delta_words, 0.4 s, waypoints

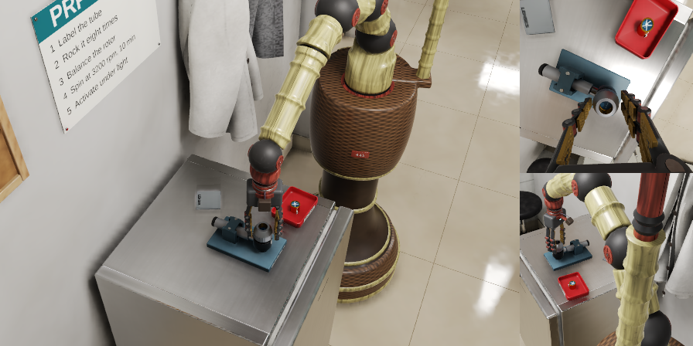R 28 1236 1035, 0 100 1, 100 0 1, 61. Base. Camera 1336, 1 70 71, 100 -2 0

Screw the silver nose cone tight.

R left 1 ccw 52 tipright 1 B501500500
